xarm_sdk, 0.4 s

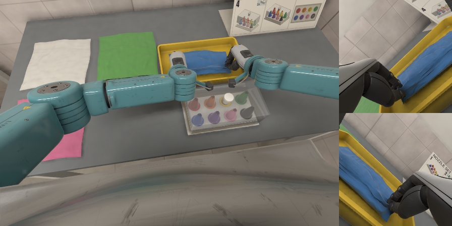R 513 -304 41, 34 -1 -94, 94 -1 34, 0, tips 13 42 123, 22 48 125, 3 53 124. L 515 -97 41, 34 0 -94, -94 1 -34, 0, tips 19 -38 123, 22 -51 126, 6 -44 123. Base. Head -9 66. Camera 118 -9 547, 40 -6 -91, -15 -99 0
right.set_servo_cartesian([512.6, -303.8, 41.1, 160.4, 0.2, 89.4])
right.set_gripper_position(0)
right.move_thumb(12.9, 41.8, 122.7)
right.move_index(21.8, 47.9, 124.9)
right.move_middle(3.2, 53.1, 124.3)
left.set_servo_cartesian([515.1, -97.2, 41.1, -160.0, 0.2, -90.8])
left.set_gripper_position(0)
left.move_thumb(19.1, -37.8, 123.3)
left.move_index(22.1, -50.5, 125.7)
left.move_middle(6.5, -44.5, 123.3)
base.move(0.0, 0.0, 0.0)
head.move(-8.6, 65.8)

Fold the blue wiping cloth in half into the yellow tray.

right.set_servo_cartesian([507.9, -303.3, 35.3, 160.2, 0.2, 89.4])
right.move_thumb(19.0, 68.8, 108.7)
right.move_index(17.9, 26.4, 113.3)
right.move_middle(4.4, 45.1, 120.0)
left.set_servo_cartesian([511.2, -97.0, 35.6, -160.0, 0.2, -90.8])
left.move_thumb(19.0, -66.2, 109.9)
left.move_index(18.1, -28.3, 114.4)
left.move_middle(4.9, -37.8, 119.1)
base.move(0.0, -0.1, 0.0)
